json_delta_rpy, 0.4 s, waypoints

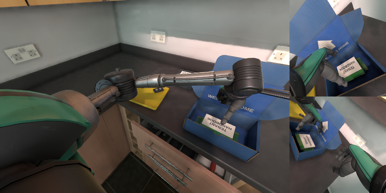R 505 -231 177, 20 16 -97, 78 57 25, 30, tips 15 25 124, 21 69 125, 4 70 126, -13 70 121, -28 72 110. L 511 5 121, 0 0 -100, -100 0 0, 96, tips 14 10 124, 23 -104 125, 7 -103 125, -10 -40 66, -21 -40 60. Base. Head 38 37. Camera 97 54 457, 58 50 -65, 62 -78 -4

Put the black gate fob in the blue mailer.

{"right": {"position": {"x": 0.2, "y": 0.2, "z": 0.1}, "rotation": {"roll": -0.2, "pitch": 0.0, "yaw": -0.1}, "grip": 0.32, "thumb": {"thumb_x": 0.2, "thumb_y": 0.1, "thumb_z": 0.0}, "index": {"index_x": 0.0, "index_y": 0.0, "index_z": -0.6}, "middle": {"middle_x": 0.0, "middle_y": -0.1, "middle_z": 0.0}, "ring": {"ring_x": 0.0, "ring_y": 0.1, "ring_z": 0.0}, "little": {"little_x": 0.0, "little_y": -0.5, "little_z": -1.0}}, "left": {"position": {"x": -1.2, "y": 10.0, "z": 0.6}, "rotation": {"roll": 0.2, "pitch": 0.3, "yaw": 0.4}, "grip": 0.93, "thumb": {"thumb_x": 1.0, "thumb_y": -7.0, "thumb_z": 0.0}, "index": {"index_x": 0.0, "index_y": 5.0, "index_z": 0.0}, "middle": {"middle_x": 0.0, "middle_y": 6.0, "middle_z": 0.0}, "ring": {"ring_x": 0.0, "ring_y": 0.0, "ring_z": -0.6}, "little": {"little_x": -0.6, "little_y": -0.1, "little_z": -0.5}}, "base": {"forward": -0.2, "left": -0.5, "turn_left": 0.0}}
